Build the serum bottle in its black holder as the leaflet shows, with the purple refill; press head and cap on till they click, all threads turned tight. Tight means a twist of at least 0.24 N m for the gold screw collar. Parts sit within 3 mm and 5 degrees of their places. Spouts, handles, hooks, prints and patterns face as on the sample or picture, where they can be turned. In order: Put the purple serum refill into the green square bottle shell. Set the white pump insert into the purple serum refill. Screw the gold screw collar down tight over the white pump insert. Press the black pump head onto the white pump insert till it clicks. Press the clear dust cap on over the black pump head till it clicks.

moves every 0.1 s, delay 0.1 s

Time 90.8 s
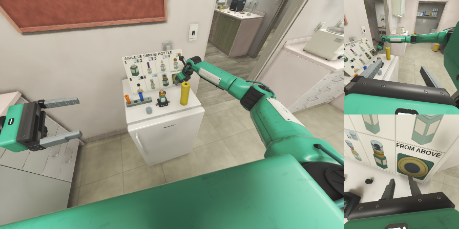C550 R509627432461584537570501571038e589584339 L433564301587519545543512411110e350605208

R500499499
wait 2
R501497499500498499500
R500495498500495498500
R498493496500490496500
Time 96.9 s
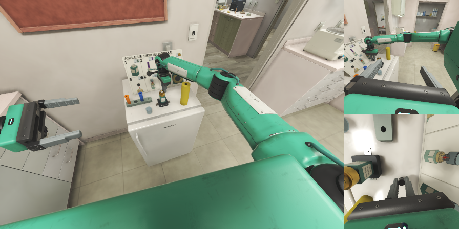C550 R485631412498600500456499590018e552573346 L433564301587519545543512411110e350605208

R501475500501518502500
R501476500501518502500
R500475500501518502500
R500475499501518501500
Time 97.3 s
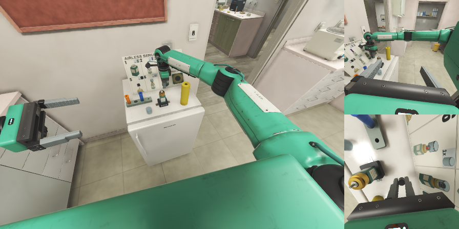C550 R485622412496600502481497598018e555569347 L433564301587519545543512411110e350605208

R501477498501518501500
R501478497501519501500
R501480495501518502500
R501483492501518502500
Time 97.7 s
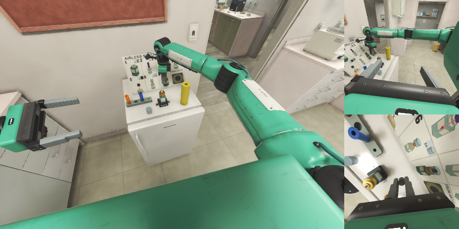C550 R485612412495600505508496600018e557564347 L433564301587519545543512411110e350605208

R501486488501518502500
R501489485501519501500
R501492483501519501500
R501495480501518501500
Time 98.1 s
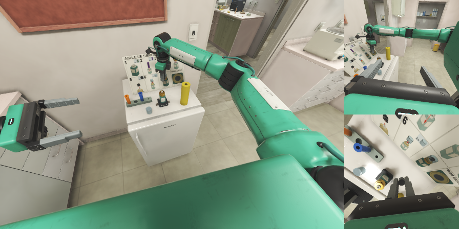C550 R485606408495600508535495594018e561563347 L433564301587519545543512411110e350605208

R502497478501518502500
R501499476501518502500
R501499476501519501500e510509498
R501499476501518501500
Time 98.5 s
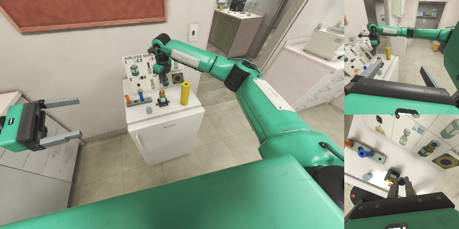C550 R485605399495599511558494581018e567564347 L433564301587519545543512411110e350605208

R501499476501518502500
R501500477501518502500
R501501479501518501500
R501503482501516501500
